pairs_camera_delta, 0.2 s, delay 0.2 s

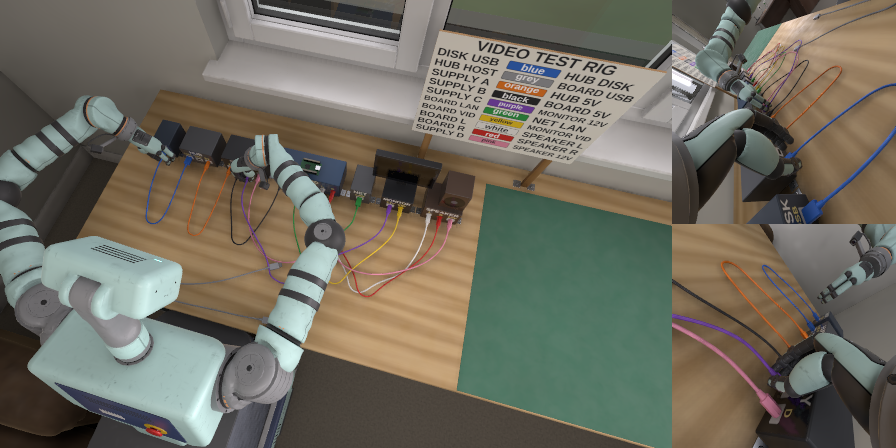R -264 -136 1135, 3 31 95, -98 -18 9, 5, tips 15 30 104, 20 47 106, 6 49 106. L -498 -185 1099, 3 32 95, -96 -24 11, 20, tips 13 -23 104, 20 -56 105, 5 -56 105. Base. Camera 1792, -1 -38 -93

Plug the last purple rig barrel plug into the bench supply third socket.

R: position x=+0 y=-6 z=+5 rotation rx=+0.4 ry=+0.2 rz=+0.2 grip=-5 thumb thumb_x=+0 thumb_y=+19 thumb_z=-8 index index_x=-2 index_y=-11 index_z=-4 middle middle_x=-1 middle_y=-12 middle_z=-6 | L: position x=+0 y=+0 z=+1 rotation rx=-0.1 ry=+0.0 rz=+0.0 grip=+1 thumb thumb_x=+0 thumb_y=+0 thumb_z=+0 index index_x=+0 index_y=+0 index_z=+0 middle middle_x=+0 middle_y=+0 middle_z=+0 | base forward=+0 left=+0 turn_left=+0.0
